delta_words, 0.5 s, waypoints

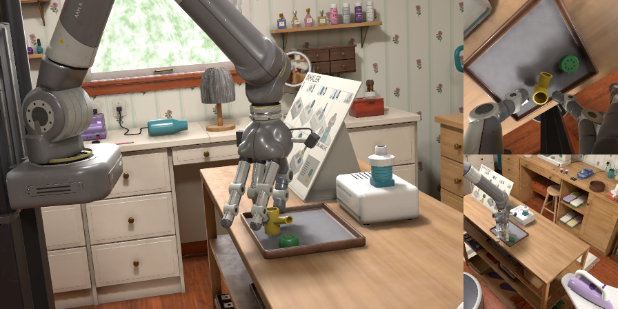R 51 343 1116, -1 100 1, -49 0 -87, 45, tips 0 -36 175, 30 123 158, 0 32 177, -30 121 160. Base. Camera 399, -2 20 98, 100 8 0

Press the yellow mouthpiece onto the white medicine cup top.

R left 1 down 5 tipaway 0 open 4t500499501i500501499m500503501r500504496 B500500500
